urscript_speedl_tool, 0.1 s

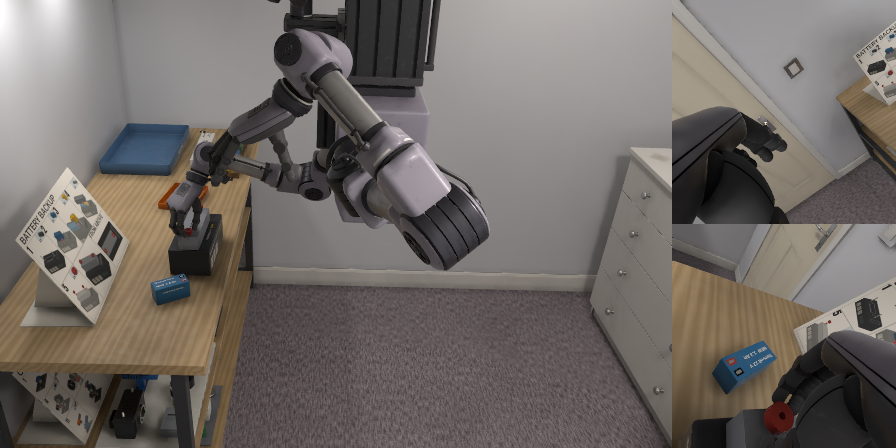R -387 949 1601, 1 100 1, -59 2 -81, 28, tips 15 26 124, 22 69 125, 5 68 125, -12 42 56, -28 40 51. L -115 456 956, 0 100 0, 100 0 1, 96, tips 15 12 123, 26 -105 124, 5 -106 125, -16 -106 122, -40 -102 103. Base. Camera 1099, 2 50 87, 100 -4 0

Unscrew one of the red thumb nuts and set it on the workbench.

speedl(in_tool([0.005, 0.007, -0.004, 0.02, -0.05, 2.03]), a=5) # right
rq_move(166) # right
set_thumb([0.000, 0.000, 0.000]) # right
set_index([0.000, 0.000, 0.000]) # right
set_middle([0.000, 0.000, 0.000]) # right
set_ring([0.001, -0.006, 0.019]) # right
set_little([0.001, 0.006, 0.019]) # right
speedl(in_tool([0.000, 0.000, 0.000, 0.00, 0.00, 0.00]), a=5) # left
rq_move(0) # left
set_thumb([0.000, 0.000, 0.000]) # left
set_index([0.000, 0.000, 0.000]) # left
set_middle([0.000, 0.000, 0.000]) # left
set_ring([0.000, 0.000, 0.000]) # left
set_little([0.000, 0.000, 0.000]) # left
set_base([0.000, 0.000, 0.00])
